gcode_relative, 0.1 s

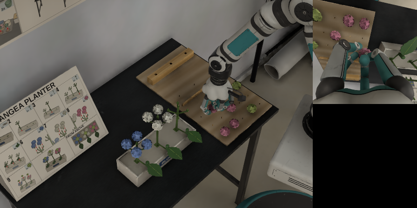R 444 -22 128, 1 0 -100, 87 49 1, 33, tips 0 -24 147, -11 5 125, 16 21 147, 12 -18 98, -24 -8 147. Base. Camera 37 1121 1545, 32 -56 -76, -87 -49 0

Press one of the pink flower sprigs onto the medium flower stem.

G91 G1 X3.0 Y6.3 Z10.7 A-0.1 B-0.1 C3.2 S28.6
